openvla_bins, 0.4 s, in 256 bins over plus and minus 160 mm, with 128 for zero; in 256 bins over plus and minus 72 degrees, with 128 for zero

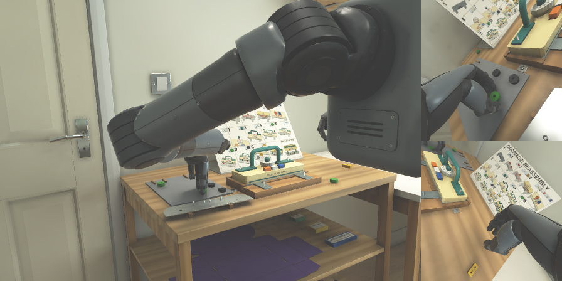R 463 -13 1249, 4 98 18, -87 -5 50, 21, tips 17 28 124, 25 66 125, 6 66 125, -13 40 67. L -27 147 1027, 4 98 18, 5 18 -98, 33, tips 17 -22 124, 26 -71 125, 6 -71 125, -13 -40 67. Base. Camera 356, -4 -98 -18

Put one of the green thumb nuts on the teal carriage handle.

128 128 128 128 128 128 57 128 128 128 128 128 128 128 128 128 128 128 128 128 132 129 128 128 128 86 128 128 128 128 128 127 128 128 128 128 128 128 128 128 128
